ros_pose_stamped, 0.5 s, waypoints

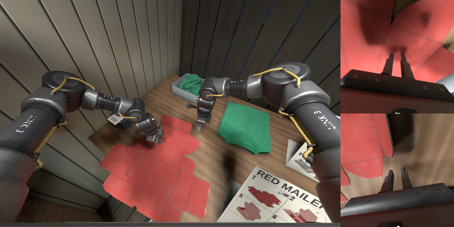R 576 -173 52, 1 0 -100, 93 -36 1, 20. L 519 51 20, 17 -30 -94, 94 -23 24, 20. Base. Head 0 48. Camera 127 -1 664, 68 0 -74, 0 -100 0
right_pose: {position: {x: 0.5756, y: -0.1734, z: 0.0525}, orientation: {x: 0.824, y: 0.567, z: 0.002, w: 0.002}}
right_gripper: {position: 0.0203}
left_pose: {position: {x: 0.5185, y: 0.0509, z: 0.0196}, orientation: {x: 0.785, y: 0.594, z: -0.024, w: 0.173}}
left_gripper: {position: 0.0204}
base: {forward: 0.0000, left: 0.0000, turn_left: 0.000}
head: {pan: 0.000, tilt: 0.831}

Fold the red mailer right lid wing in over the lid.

right_pose: {position: {x: 0.4916, y: -0.1854, z: 0.0245}, orientation: {x: 0.807, y: 0.590, z: -0.001, w: -0.001}}
left_pose: {position: {x: 0.5201, y: 0.0518, z: 0.0139}, orientation: {x: 0.785, y: 0.594, z: -0.022, w: 0.176}}
left_gripper: {position: 0.0200}
